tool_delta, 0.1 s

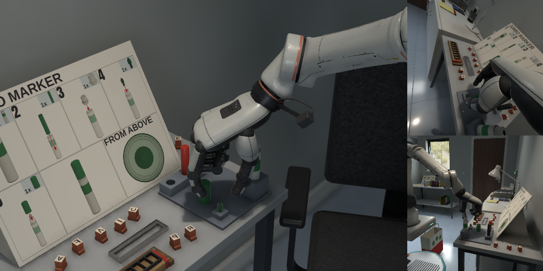R 26 737 980, -5 100 -1, -99 -5 -14, 27, tips 21 33 177, 22 100 178, 9 62 106, -14 57 94, -31 55 84. Camera 812, 0 53 85, 100 1 0

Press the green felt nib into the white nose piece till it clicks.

R500500503500500500501t500500500i499500500m500500500r500500499l500500500
